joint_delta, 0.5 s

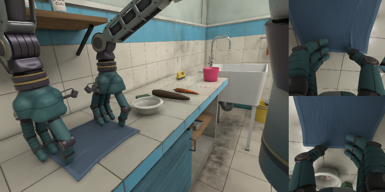R joints -60 104 -4 32 -3 61 13, 429 610 31, -3 3 -100, 64 77 0, 66, tips 0 -49 232, 37 46 235, 0 45 234, -37 46 235. L joints 76 38 4 103 -16 22 -9, 228 777 31, 3 -4 -100, -63 -77 1, 66, tips 0 49 232, 37 -45 234, 0 -45 234, -37 -45 234. Torso joints 222. Camera -220 506 343, 95 -8 -31, -11 -99 -8

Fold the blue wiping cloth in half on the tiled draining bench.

R496489498530498485505487t500509498i500495499m500496499r500495499 L501500497509499493500487t500490498i500504500m500504499r500504500
